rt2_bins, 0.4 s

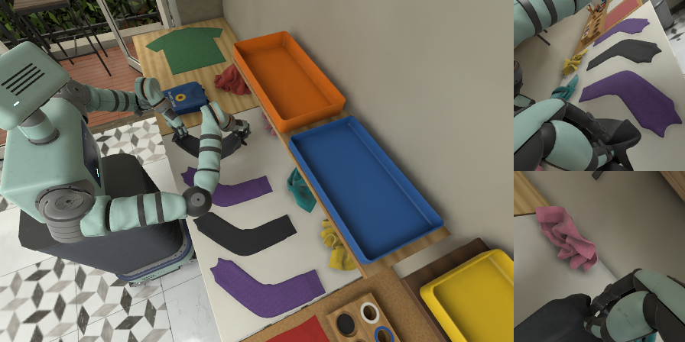R 616 -18 932, 0 0 -100, 100 4 0, 0, tips 15 36 103, 19 49 105, 4 46 105. L 391 86 933, -1 -1 -100, -59 81 0, 0, tips 14 -36 102, 19 -48 105, 3 -46 104. Base. Camera 430 -601 1696, 21 46 -86, 92 -39 1

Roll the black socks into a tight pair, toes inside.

0 128 129 128 128 128 128 255 128 128 128 128 128 128 128 128 128 128 129 128 127 128 128 255 128 128 128 128 128 128 128 128 128 130 102 128
